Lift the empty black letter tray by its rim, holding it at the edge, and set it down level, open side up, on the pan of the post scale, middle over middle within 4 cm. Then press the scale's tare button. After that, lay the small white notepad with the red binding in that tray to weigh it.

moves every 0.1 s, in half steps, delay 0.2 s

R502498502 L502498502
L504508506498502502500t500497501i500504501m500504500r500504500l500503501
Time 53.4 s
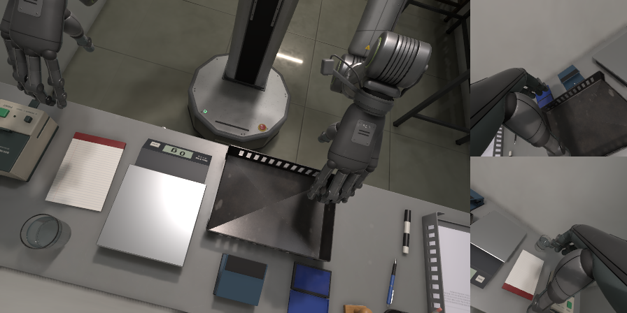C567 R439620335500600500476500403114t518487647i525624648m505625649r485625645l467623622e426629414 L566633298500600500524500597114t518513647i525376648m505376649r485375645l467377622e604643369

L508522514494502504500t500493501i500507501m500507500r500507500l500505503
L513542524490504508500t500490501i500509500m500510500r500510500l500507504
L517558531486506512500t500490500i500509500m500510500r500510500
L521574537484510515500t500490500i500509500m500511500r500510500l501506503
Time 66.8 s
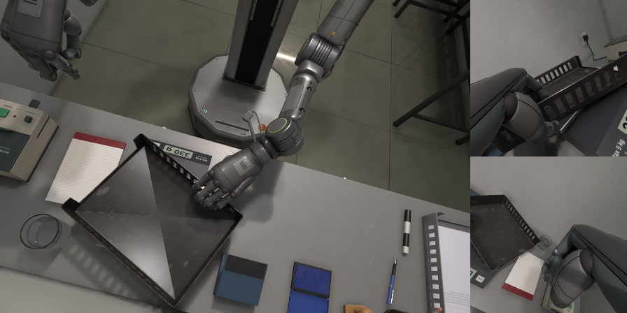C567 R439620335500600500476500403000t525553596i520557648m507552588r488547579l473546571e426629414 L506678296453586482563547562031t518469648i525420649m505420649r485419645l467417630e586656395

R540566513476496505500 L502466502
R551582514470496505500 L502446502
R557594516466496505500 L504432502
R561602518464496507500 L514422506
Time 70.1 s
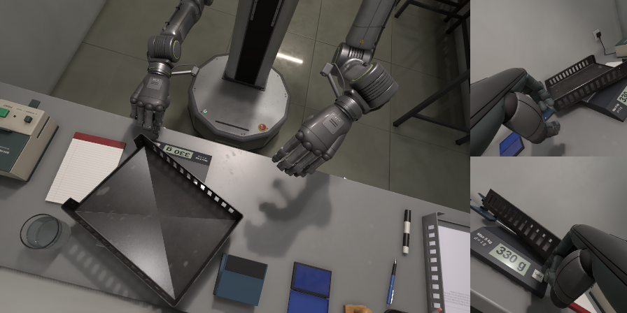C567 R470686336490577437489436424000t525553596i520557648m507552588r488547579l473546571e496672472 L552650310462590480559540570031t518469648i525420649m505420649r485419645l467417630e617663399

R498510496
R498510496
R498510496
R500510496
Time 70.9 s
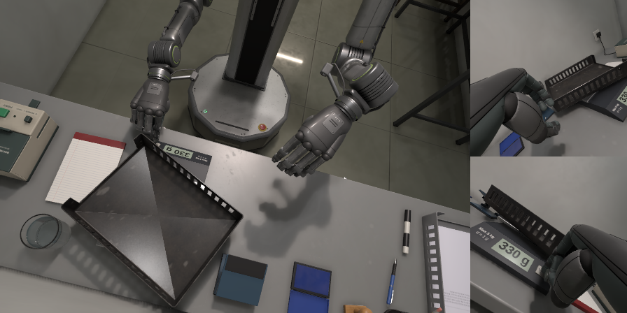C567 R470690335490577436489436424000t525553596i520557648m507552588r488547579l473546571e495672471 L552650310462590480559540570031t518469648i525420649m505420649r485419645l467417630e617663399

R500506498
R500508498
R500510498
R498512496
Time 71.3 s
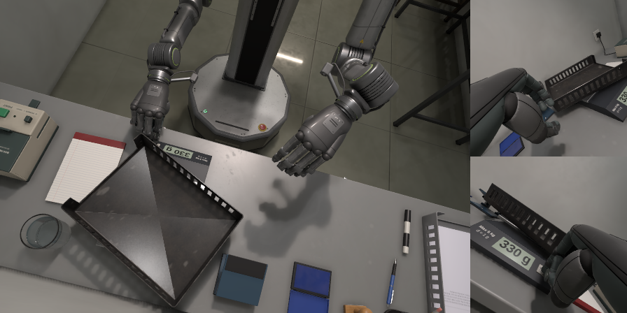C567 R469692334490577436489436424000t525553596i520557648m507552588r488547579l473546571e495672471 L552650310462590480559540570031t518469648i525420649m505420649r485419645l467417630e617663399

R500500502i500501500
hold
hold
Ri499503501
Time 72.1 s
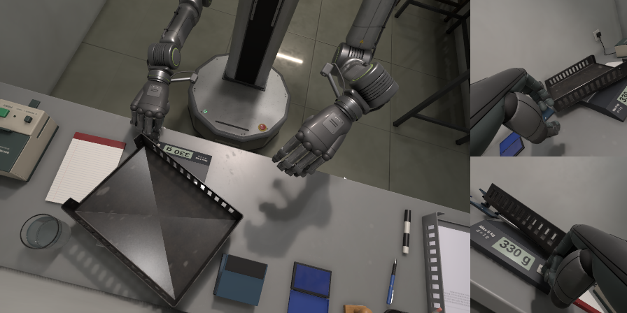C567 R469691334490577436489436424000t525552595i521556648m507552588r488547579l473546571e495672471 L552650310462590480559540570031t518469648i525420649m505420649r485419645l467417630e617663399

R475438535512500496500
R443446538526502493500i500499500
R415464531536502491500
R399482523540504489500
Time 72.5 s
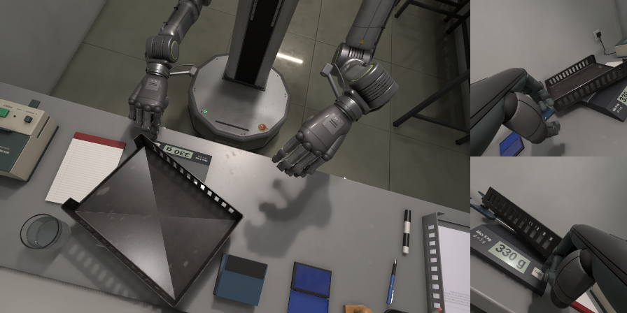C567 R468686337491578439488438422000t525553595i520558648m507552588r488547579l473546571e494672472 L552650310462590480559540570031t518469648i525420649m505420649r485419645l467417630e617663399

R395490520542504489500
R396494516544504489500
R402498505544502489500
R411506485544502489500
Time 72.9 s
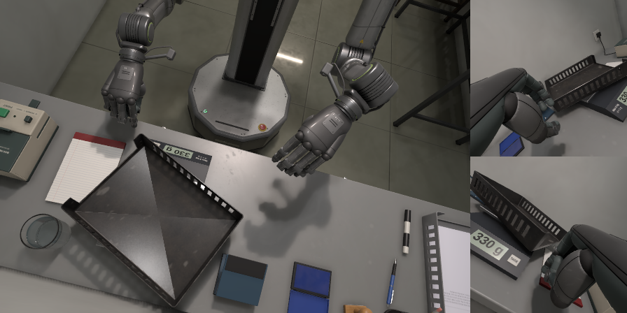C567 R453682343496591458484458411000t525553595i521556648m507552588r488547579l473546571e469670469 L552650310462590480559540570031t518469648i525420649m505420649r485419645l467417630e617663399

R423520459542500489500
R438532428540498489500
R453540412536498489500
R467540407532498491500
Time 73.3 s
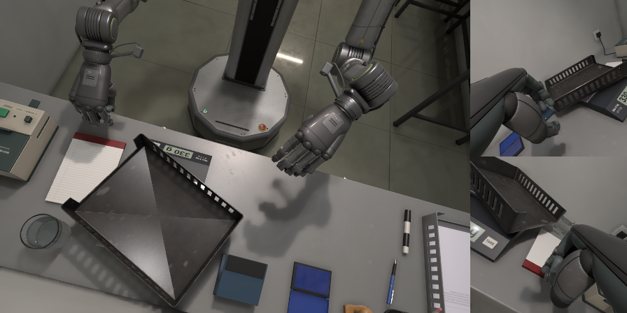C567 R436684342503598483480484403000t525553595i521556648m507552588r488547579l473546571e446661458 L552650310463590480559540570031t518469648i525420649m505420649r485419645l467417630e617663399

R479532427522498493500
R493518458
hold
hold
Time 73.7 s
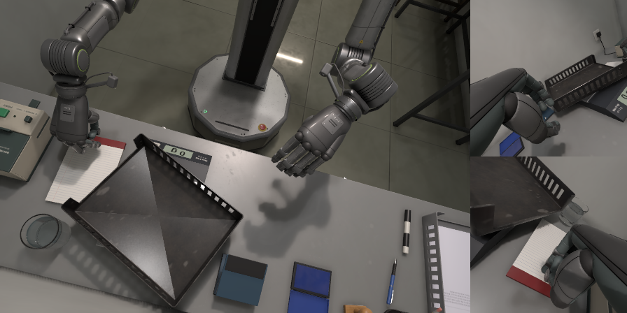C567 R429692327510599503482505402000t525553595i521556648m507552588r488547579l473546571e441652434 L552650310463591480559540570031t518469648i525420649m505420649r485419645l467417630e617663399

hold
R502498502
R502498500500500500500
Ri500501500
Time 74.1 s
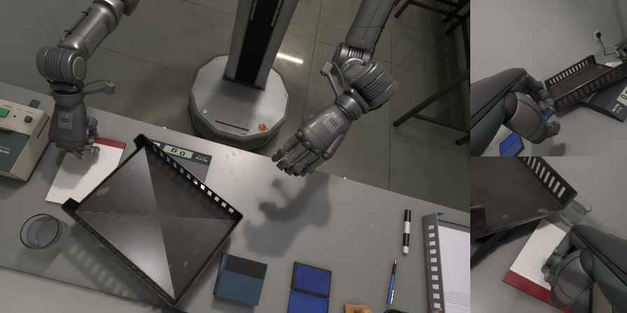C567 R429693326511599504482506402000t525553595i521556648m507552588r488547579l473546571e441651432 L552650310463590480559540570031t518469648i525420649m505420649r485419645l467417630e617663399

Rt499500511i498516504m500502505r500500501
Rt496484538i498549503m499513525r500501514l500499507
Rt495452549i501575490m497552545r497528546l498510536
Rt496419526i502573476m498590532r496582549l493553552
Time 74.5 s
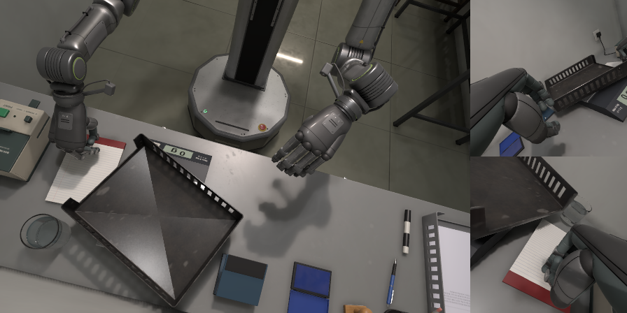C567 R429693326511599504482506402000t524553598i520561649m507552590r488547579l473546571e441651432 L552650310463590480559540570031t518469648i525420649m505420649r485419645l467417630e617663399

Rt497422492i505546478m499585507r497600523l490597521
Rt497454481i505517488m500550490r501572495l490588487
Rt497480485i504508493r502525491l497547473
Rt499489490r501510494
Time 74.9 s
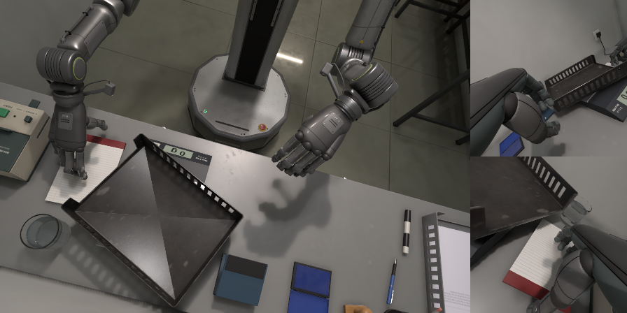C567 R429693326511599504482506402114t519477641i521646632m504638633r484623635l467602626e441651432 L552650310463590480559540570031t518469648i525420649m505420649r485419645l467417630e617663399

Rl501503495
Ri500501499
R498500496t501500499l500501499
R491506484l500499502
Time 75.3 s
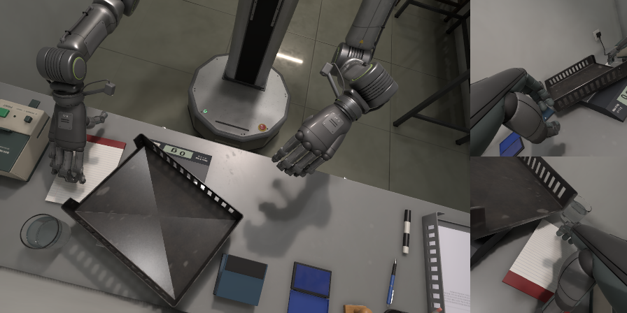C567 R429693326511599504482506402114t517456626i525654625m505654626r485654623l463649599e441651432 L552650310463590480559540570031t518469648i525420649m505420649r485419645l467417630e617663399

R485512466l500500501
R478516453
R476518445l500501499
R478514443500500502500
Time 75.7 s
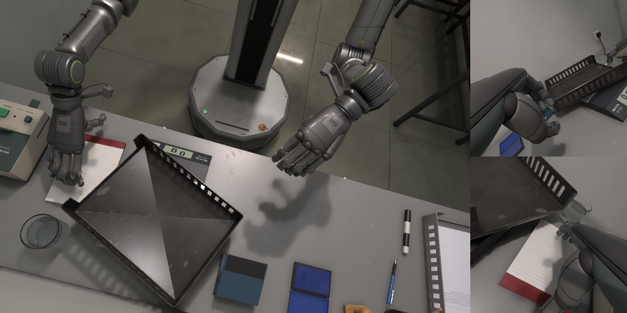C567 R428694323511599504482506402114t518457625i525654625m505655626r485655622l463649599e441650429 L552650310463590480559540570031t518469648i525420649m505420649r485419645l467417630e617663399

R482510449
R489504456
R493500470
R497498484
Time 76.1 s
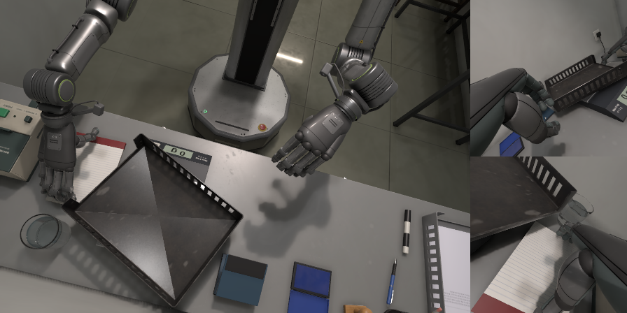C567 R423697313511599505482507402114t518457625i525654625m505655626r485655622l463650598e441644419 L552650310463590480559540570031t518469648i525420649m505420649r485419645l467417630e617663399

hold
hold
hold
R502500502
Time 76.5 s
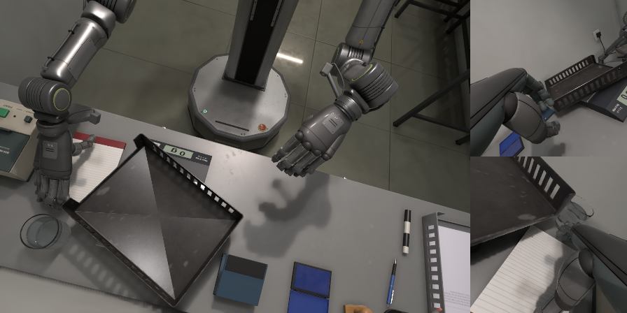C567 R422698309510599505482507402114t518457625i525654625m505655626r485655622l463650598e442641414 L552650310463590480559540570031t518469648i525420649m505420649r485419645l467417630e617663399

R502504502
R502508502
R502510502
R502512502
R502512502
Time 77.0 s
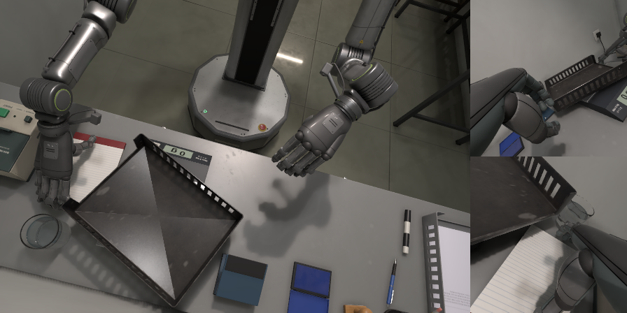C567 R422699309510599505482507402114t518457625i525654625m505655626r485655622l463650598e442641414 L552650310463590480559540570031t518469648i525420649m505420649r485419645l467417630e617663399

R502512502
R502510502
R502510502
R500514504
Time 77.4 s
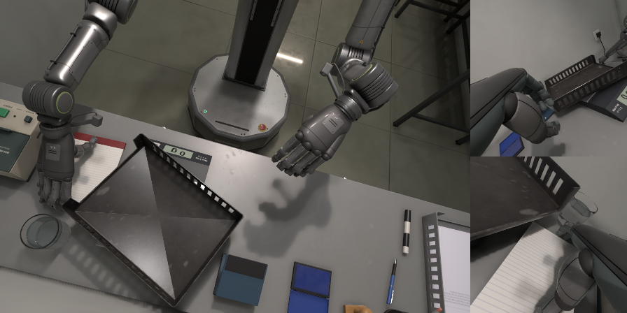C567 R422702309510599505482507402114t518457625i525654625m505655626r485655622l463650598e442641414 L552650310463590480559540570031t518469648i525420649m505420649r485419645l467417630e617663399

R502496502
hold
hold
R500496502m500499501
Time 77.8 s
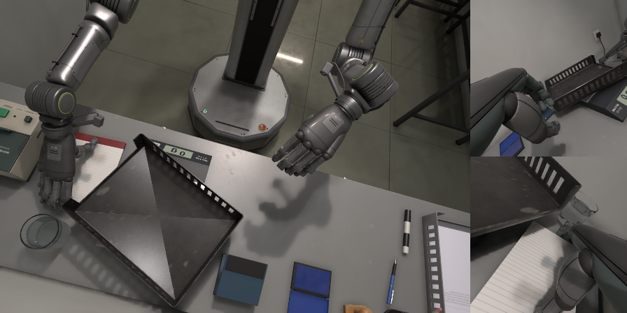C567 R422702309510599503482505402114t518457625i525654625m505655625r485655622l463650598e443642414 L552650310462590480559540570031t518469648i525420649m505420649r485419645l467417630e617663399

hold
hold
R505500518m500499501
R509500536
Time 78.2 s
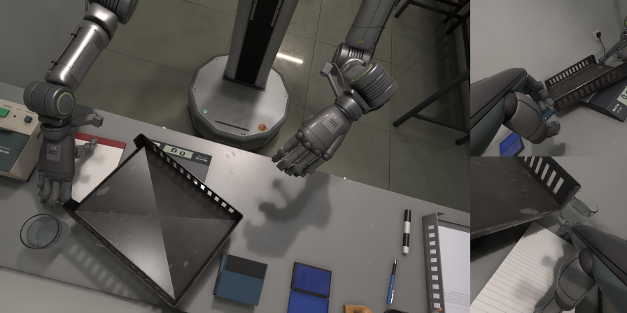C567 R422702309510599504482506402114t518457625i525654625m505655626r485655622l463650598e443641414 L552650310463590480559540570031t518469648i525420649m505420649r485419645l467417630e617663399

R516502563500502500500
R521500585
R526500603502504498500
R528500613502504498500m500498502
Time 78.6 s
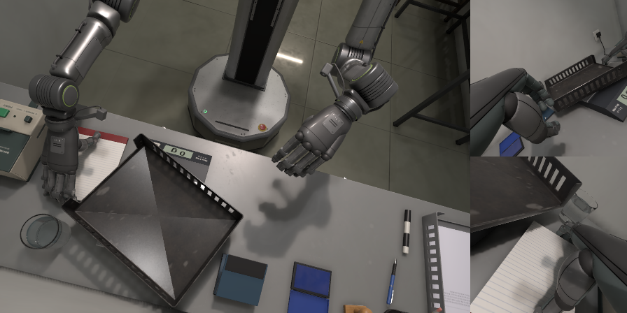C567 R424702315510599504481506402114t518457625i525655625m505656626r485655622l463650598e442645420 L552650310462590480559540570031t518469648i525420649m505420649r485419645l467417630e617663399

R528500613502504498500
R528500609502504500500m500497501
R525500599504504500500
R523500587504504498500
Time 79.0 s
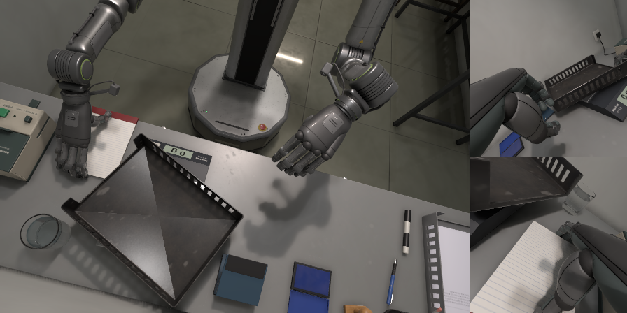C567 R428702334510599503479505402114t518457625i525655625m505656626r485655622l463650598e443655439 L552650310462590480559540570031t518469648i525420649m505420649r485419645l467417630e617663399

R518500569
R512498554502502498500
R507498532
R505492516
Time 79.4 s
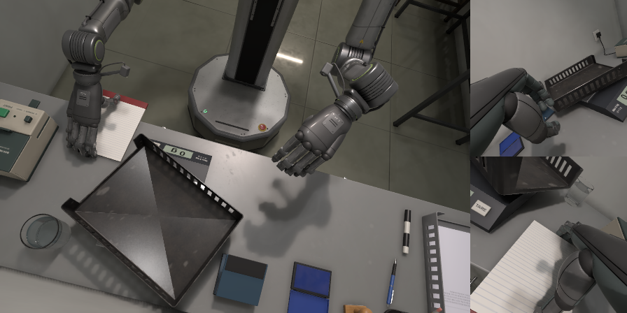C567 R432702348510599503477506403114t518457625i525655625m505655626r485655622l463650598e444660454 L552650310462590480559540570031t518469648i525420649m505420649r485419645l467417630e617663399

R502474500
R500458492m499498501
R500460492m499500500
Rm500502499
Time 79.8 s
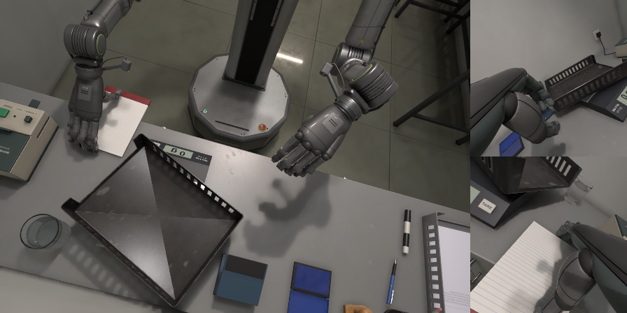C567 R432700351511599504476506403114t518457625i525655625m505653627r485655622l463650598e444660457 L552650310463590480559540570031t518469648i525420649m505420649r485419645l467417630e617663399

hold
hold
hold
R502498504500508500500
R504498508498518500500
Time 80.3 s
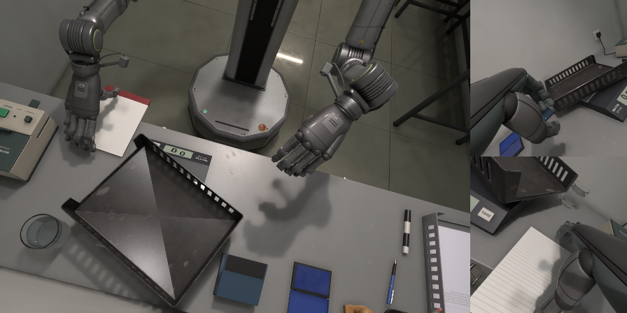C567 R432696350511599504476507403114t518457625i525655625m505655626r485655622l463650598e442659456 L552650310463590480559540570031t518469648i525420649m505420649r485419645l467417630e617663399

R506498514498528500500
R509496516496534500500
R509496518496538502500
R509496518496542502500
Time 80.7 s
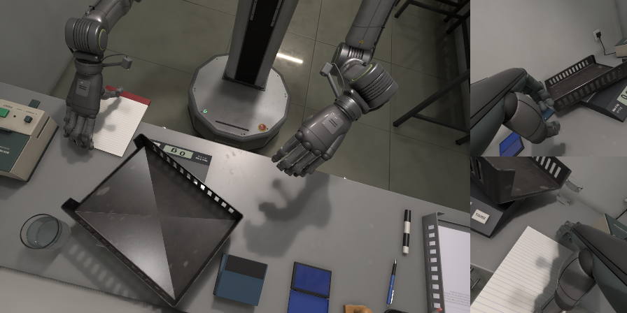C567 R433696351512599502465506406114t518457625i525655625m505655626r485655622l463650598e444660457 L552650310463590480559540570031t518469648i525420649m505420649r485419645l467417630e617663399

R511498520496544500500
R511496520496546500500
R511498520496546500500
R511498520496546502500
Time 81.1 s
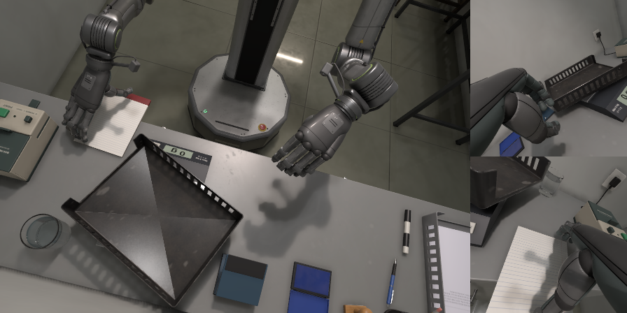C567 R434696354511599496442503418114t518457625i525655625m505655626r485655622l463650598e451664460 L552650310463590480559540570031t518469648i525420649m505420649r485419645l467417630e617663399

R511498520498546502500
R511498520498546500500
R513496518496546500500
R513496518496544500500
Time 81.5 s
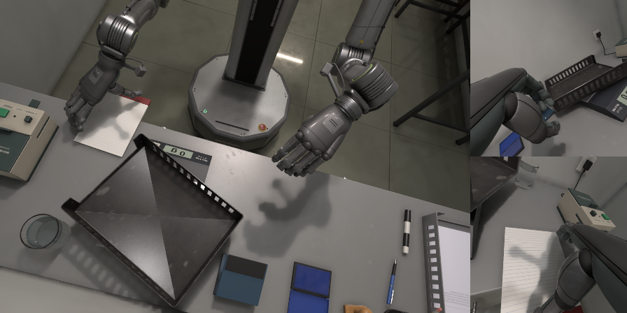C567 R435696357509599491422502438114t518457625i525655625m505655626r485655622l463650598e461667461 L552650310463590480559540570031t518469648i525420649m505420649r485419645l467417630e617663399

R511498520496544502500
R511498520498544502500
R511498520498546500500
R513498518498546500500
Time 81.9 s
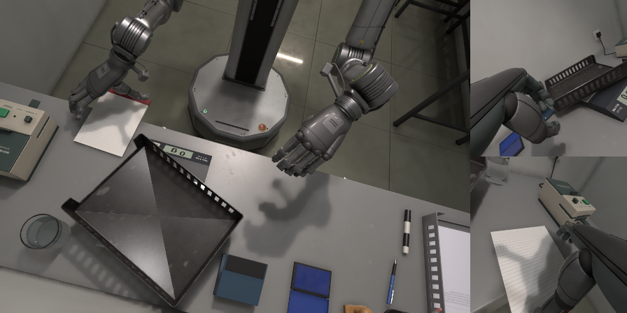C567 R437696360506599486408500462114t518457625i525655625m505655626r485655622l463650598e471669459 L552650310463590480559540570031t518469648i525420649m505420649r485419645l467417630e617663399

R511498518496546500500
R511498518496546502500
R511500516496546502500
R508504512498544500500
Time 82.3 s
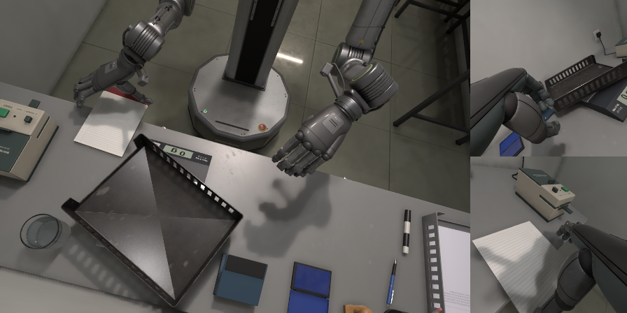C567 R439695363502598482401500490114t518457625i525655625m505655626r485655622l463650598e480670456 L552650310463590480559540570031t518469648i525420649m505420649r485419645l467417630e617663399

R506508508498540500500
R502510504498536500500
R502510502498530500500
R502506502498524500500
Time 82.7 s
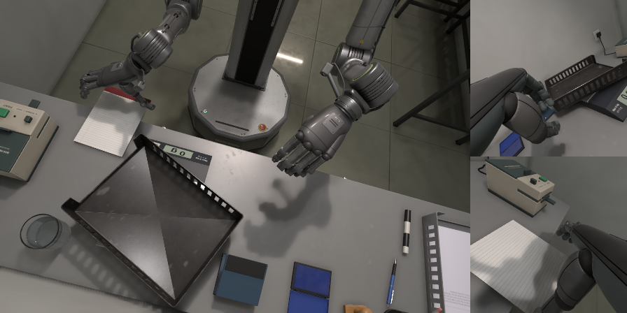C567 R440697364496598481401500516114t518457625i525655625m505655626r485655622l463650598e485669452 L552650310462590480559540570031t518469648i525420649m505420649r485419645l467417630e617663399

R500502502
R500500502500506500500
hold
hold
